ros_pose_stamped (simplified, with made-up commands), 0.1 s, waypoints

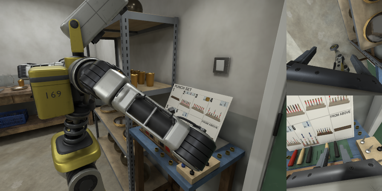R 433 -186 98, 85 -6 -52, -7 -100 0, 35. L 120 471 144, 0 0 -100, 78 -63 0, 110. Base. Camera -79 -628 482, 54 80 -28, 83 -56 -2
right_pose: {position: {x: 0.4330, y: -0.1860, z: 0.0976}, orientation: {x: 0.873, y: -0.030, z: 0.487, w: 0.016}}
right_gripper: {position: 0.0349}
left_pose: {position: {x: 0.1195, y: 0.4706, z: 0.1438}, orientation: {x: -0.901, y: -0.433, z: 0.001, w: 0.002}}
left_gripper: {position: 0.1100}
base: {forward: 0.0000, left: 0.0000, turn_left: 0.000}

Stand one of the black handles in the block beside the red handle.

right_pose: {position: {x: 0.4534, y: -0.1880, z: 0.0899}, orientation: {x: 0.934, y: -0.031, z: 0.355, w: 0.013}}
right_gripper: {position: 0.0359}
left_pose: {position: {x: 0.1201, y: 0.4706, z: 0.1438}, orientation: {x: -0.904, y: -0.428, z: -0.001, w: 0.004}}
base: {forward: -0.0004, left: 0.0000, turn_left: 0.000}
